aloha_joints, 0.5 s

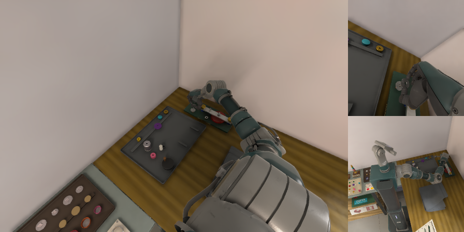R joints 2 51 17 69 59 -55 -21, 474 -601 50, 1 -1 -100, 98 -17 1, 12, tips 17 28 106, 17 65 108, 6 44 69, -10 41 61, -22 40 55. Torso joints 763. Base. Head -46 48. Camera 107 -63 683, 47 -48 -75, -72 -70 0
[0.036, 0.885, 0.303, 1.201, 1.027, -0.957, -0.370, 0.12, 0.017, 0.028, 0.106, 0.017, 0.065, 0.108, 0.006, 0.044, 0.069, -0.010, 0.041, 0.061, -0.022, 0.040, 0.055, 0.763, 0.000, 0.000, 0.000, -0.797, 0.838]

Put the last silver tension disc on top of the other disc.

[0.041, 0.877, 0.296, 1.188, 1.020, -0.945, -0.370, 0.00, 0.017, 0.029, 0.105, 0.018, 0.060, 0.106, 0.006, 0.044, 0.069, -0.010, 0.041, 0.061, -0.021, 0.041, 0.054, 0.763, 0.000, 0.000, 0.000, -0.797, 0.838]
